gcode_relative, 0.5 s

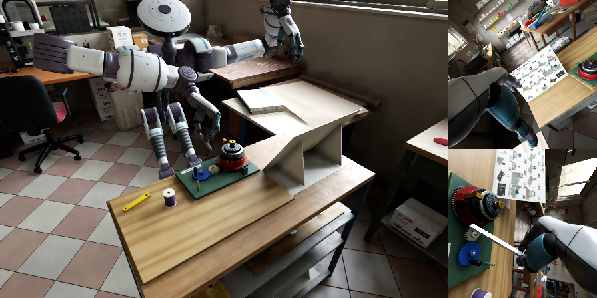R 683 -71 223, 54 -47 -69, 65 76 -2, 5, tips 21 44 153, 29 68 154, 5 69 154. L 477 483 424, 0 0 -100, -100 0 0, 119, tips 21 14 152, 30 -130 154, 6 -130 154. Base. Camera 1467 -424 746, -72 41 -56, 49 87 0

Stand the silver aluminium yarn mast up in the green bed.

T1 G91 G1 X26.4 Y51.7 Z36.1 A-9.1 B-11.1 C15.5 S0.0
